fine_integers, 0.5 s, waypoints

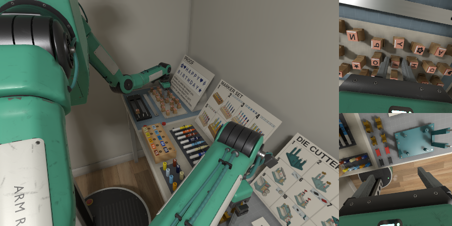R 405 -424 267, 0 0 -100, 0 -100 0, 110. L 560 494 31, 0 1 -100, -4 100 1, 32. Base. Camera 187 -626 740, 28 76 -59, 94 -34 1
40494,-42404,26660,-31391,0,17,11000,56021,49405,3107,566,-31405,-85,3197,0,0,0

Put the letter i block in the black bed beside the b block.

40477,-42409,26664,-31400,0,2,11000,56024,49437,2833,570,-31408,-111,0,-1,-17,-5
